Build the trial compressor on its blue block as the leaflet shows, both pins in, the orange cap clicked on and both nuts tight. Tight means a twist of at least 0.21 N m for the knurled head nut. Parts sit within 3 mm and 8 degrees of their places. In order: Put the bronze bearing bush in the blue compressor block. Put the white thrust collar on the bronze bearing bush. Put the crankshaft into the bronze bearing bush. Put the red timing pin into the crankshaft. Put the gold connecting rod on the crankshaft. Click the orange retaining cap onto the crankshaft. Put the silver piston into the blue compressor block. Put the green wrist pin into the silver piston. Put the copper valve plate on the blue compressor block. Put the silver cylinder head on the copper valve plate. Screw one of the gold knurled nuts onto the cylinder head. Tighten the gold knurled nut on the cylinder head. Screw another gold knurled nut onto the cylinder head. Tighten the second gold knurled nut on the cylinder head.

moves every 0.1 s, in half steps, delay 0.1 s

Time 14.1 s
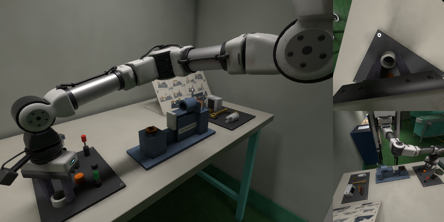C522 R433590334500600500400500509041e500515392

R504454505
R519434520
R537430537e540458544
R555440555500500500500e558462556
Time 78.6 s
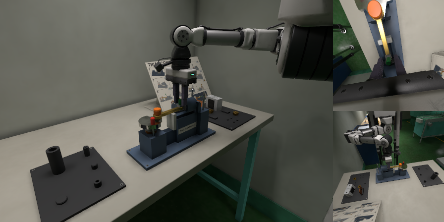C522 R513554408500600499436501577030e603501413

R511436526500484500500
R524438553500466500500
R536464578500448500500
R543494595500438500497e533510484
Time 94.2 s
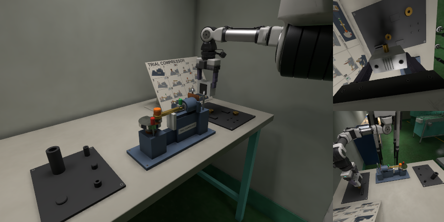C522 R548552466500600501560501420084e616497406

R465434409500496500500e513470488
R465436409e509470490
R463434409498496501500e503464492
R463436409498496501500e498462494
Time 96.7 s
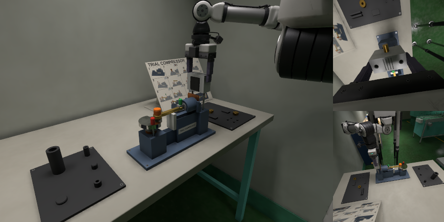C522 R532537424500600500565500424084e619488403

R500544500e501520502
R502548499e504526500
R500546500e501524502
R499544498e503524501
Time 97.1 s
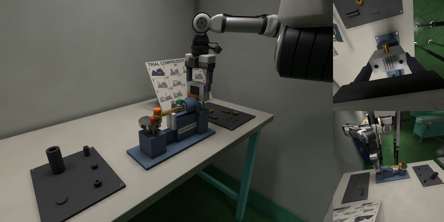C522 R532546424500600500565500424084e619492403

R501542497e503520501
R500532500e500514500
R500520500498500501500
hold
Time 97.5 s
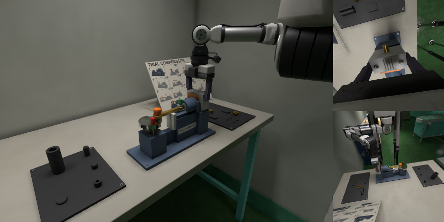C522 R532555424500600500565500424084e620497403

R500498500
hold
hold
R500500500500500500516
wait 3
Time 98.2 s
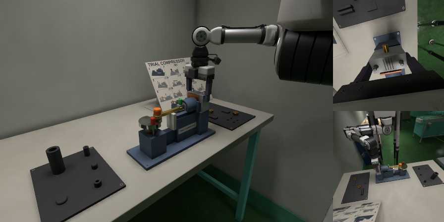C522 R532555424499600500565500424084e620498403

hold
hold
R500496500
R499478498
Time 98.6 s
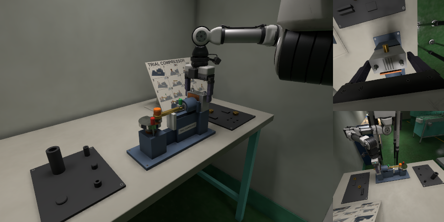C522 R532555424499600500565500424100e620498403

R503458501500500500495
R511442515
R519444535500500500486
R530480557e508490492
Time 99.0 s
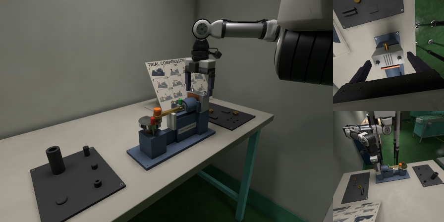C522 R532548425499600500565500424100e620495403

R539522575500500500476e508512494
R545548583e512524493
R546554585500500500491e507528497
R548554584e501530502
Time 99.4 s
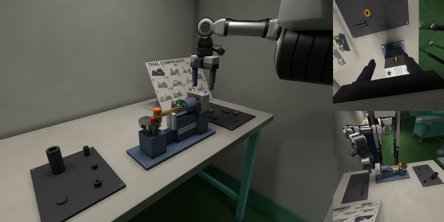C522 R540549439499600499565500424076e622496401

R545552583502500499490e501530502
R547554582e494530507
R545554583502502499492e489526509
R544558581
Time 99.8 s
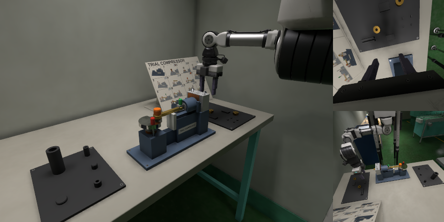C522 R549560456500600499565500424057e621502402

R539564575502500499497
R529570555
R516574534e486532508
R507562517
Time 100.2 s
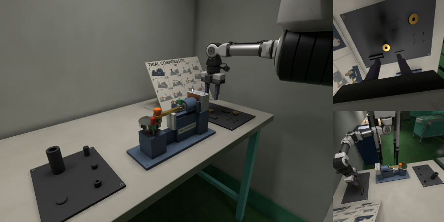C522 R558573471500600499564500423046e618508404

R502542506
R500522500
R500510500
hold
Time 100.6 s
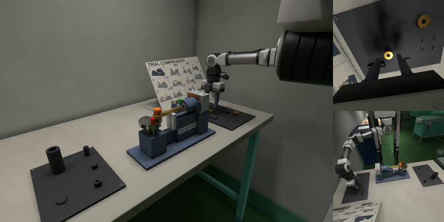C522 R558582473500600500564500424046e617513405

hold
hold
R500520500
R500540500
R499546498
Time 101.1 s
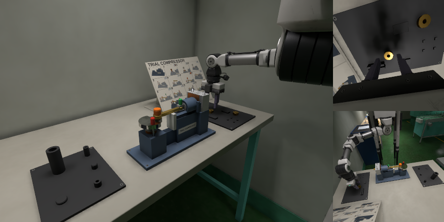C522 R558584473500600500564500423046e617514405

R498536501501500502500
R500520500
R500508500
hold
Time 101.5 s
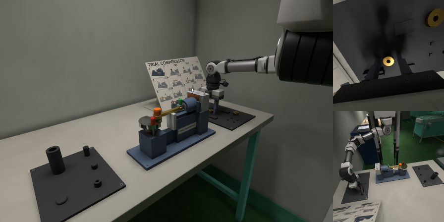C522 R558591473499600500564501424046e616518404

R500500500500500500469
hold
hold
R500500500
hold
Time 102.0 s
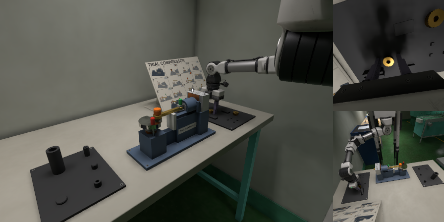C522 R558591473499600500564501423036e616518404

hold
hold
hold
R499478498e500482504
R496454495500494500500e505468502
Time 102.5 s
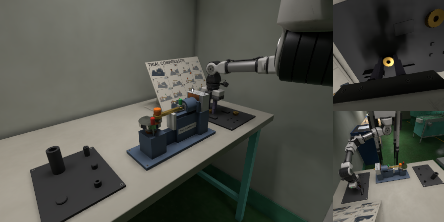C522 R558591473499600500564501423027e616518404

R486426482500480500500
R475416465500464500500
R464412450500448500500
R456420440499436498500e509456496
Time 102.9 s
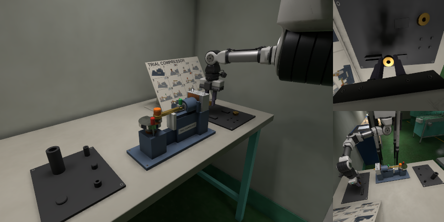C522 R555577468499600501577501436027e618511404

R452426435497432499500e504454500
R452426435498430501500
R453426433498430501500
R451426434500430500500
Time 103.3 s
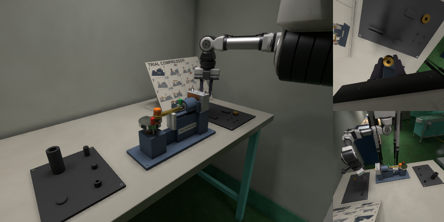C522 R545561455499600500598501479027e620502403

R451426434500430500500e491462504
R451426434500430500500e484464509
R451426434498430501500e480466510
R452430435498432501500e477468512
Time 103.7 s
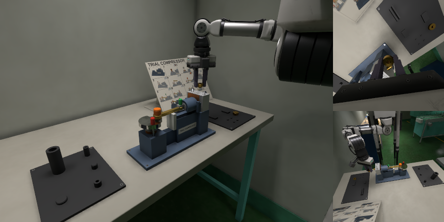C522 R535546441500600500596500528027e618495404

R457458444499440498500e477486514
R464486454500450500500e481498512
R480512472498470501500
R493522488
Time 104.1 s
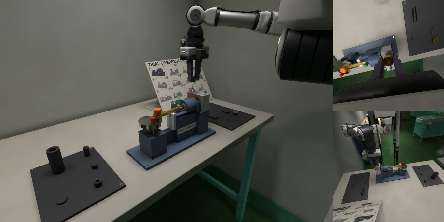C522 R527539431500600500577500563027e614491406

R499518498
R501510502
R501504502
R500502500
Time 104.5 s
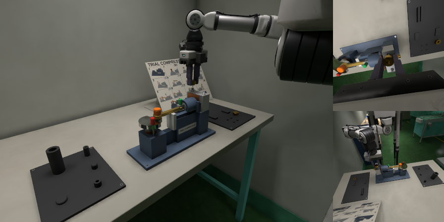C522 R527542430499600499576501565027e614494407

hold
hold
R500500500
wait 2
R500510500
R500518500501500497500
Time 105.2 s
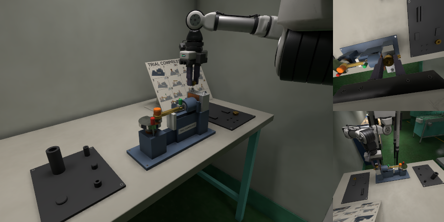C522 R527542430499600499576501564027e614494407

R500520500
R500516500
R500516500
R500516500
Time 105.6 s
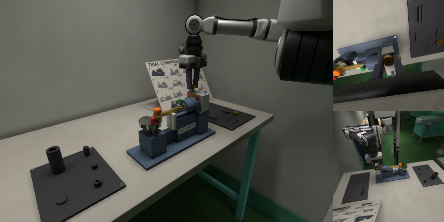C522 R527546430501600500576499564027e613495407

hold
hold
hold
R499502498500546500500e499486498
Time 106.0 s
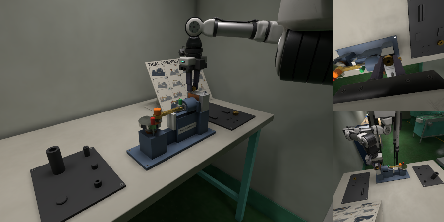C522 R527548430501600500576500564027e614497407

R499502498500592500500
R499502498500616500500e499482498
R499502498500618500500
R499502498500620500500e499482498
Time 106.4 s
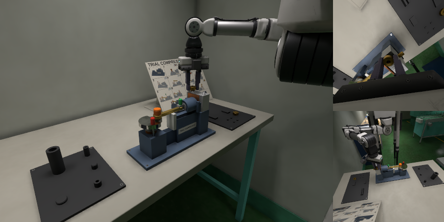C522 R527548430501600500600500509027e614494407

R499502498500620500500
R499502498500618500500e501484497
R499502498500618500500
R499502498502618499500e497476497
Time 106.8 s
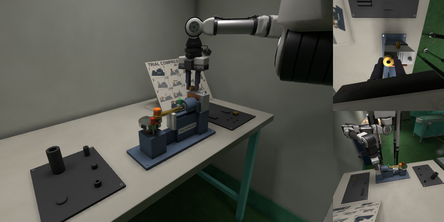C522 R527548430500600500574499433027e614491406

R499502498502618499500
R499502498500618500500e498476496
R499502498500618500500
R499502498500618500500e500476496
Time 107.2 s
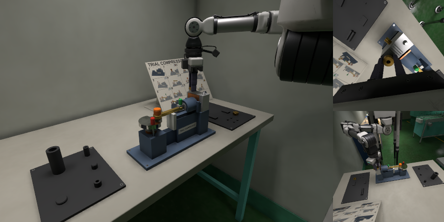C522 R527548430501600500500500400027e613487406

R499502498500618500500
R499502498500618500500e498472494
R499502498500618500500
R499502498500618500500e495470493
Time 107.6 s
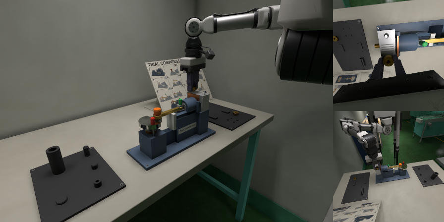C522 R527548430501600500426500433027e613482405

R499502498502618499500
R499502498502618499500e494466492
R499502498500618500500e499492498
R498502496500618500500e501506502
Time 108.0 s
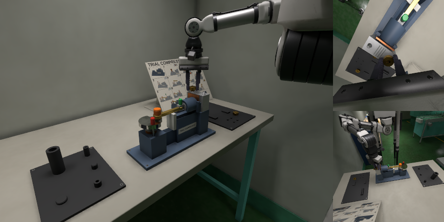C522 R527548430501600500400501510027e612476404

R498502496500618500500
R498502496500618500500
R499502498500618500500e501506502
R499502498500618500500
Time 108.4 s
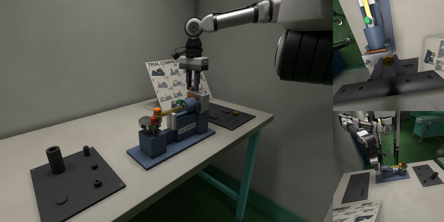C522 R527548430501600500440501580027e612475403

R499502498500610500510
R498502496500572500509
hold
hold
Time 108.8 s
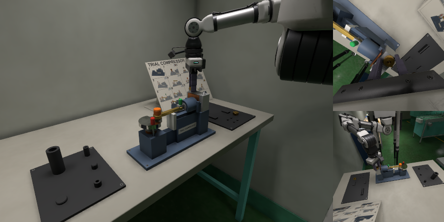C522 R527548430500600499499501600037e612475403

R501500502502500499500
hold
hold
hold
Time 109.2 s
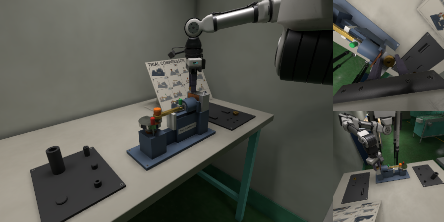C522 R527548430501600500499500600036e611475403

hold
R500500500498454501500e503508501
R500500500498408501500
R500500500500384500500e507528506
R500500500500382500500
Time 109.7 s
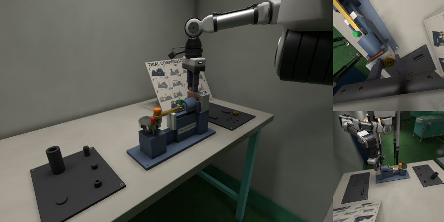C522 R527548430501600500459501591036e612477404

R500500500500380500500e504526505
R500500500498380501500
R500500500498382501500e502520504
R501500502500382500500
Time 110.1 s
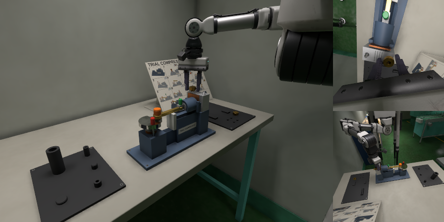C522 R527548430500600500405500531036e613483405

R501500502500382500500
R500500500500382500500e500522504
R500500500499382498500
R500500500499382498500e500516504
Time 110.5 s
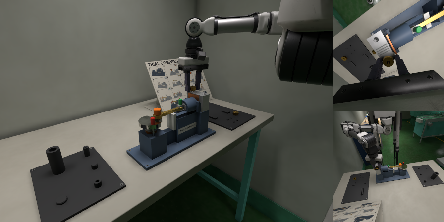C522 R527548430500600500413500450036e614487406

R500500500500382500500
R500500500500382500500e501516502
R500500500500380500500
R500500500500380500500e499516503
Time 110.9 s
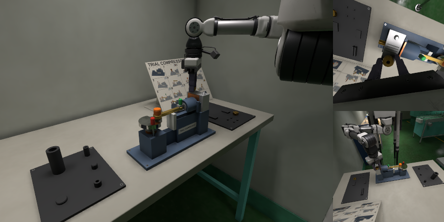C522 R527548430500600500479500402036e614491406

R500500500500382500500
R500500500499382498500e499510503
R500500500499382498500
R500498500500382500500e498510501
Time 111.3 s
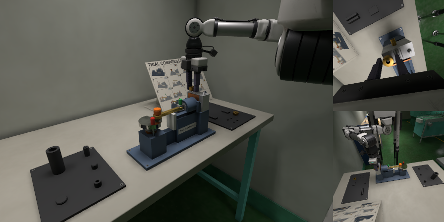C522 R527548430501600500558500419036e614495407

R500500500498382501500
R500500500500382500500e501516502
R500500500500382500500
R500500500500382500500e496506502
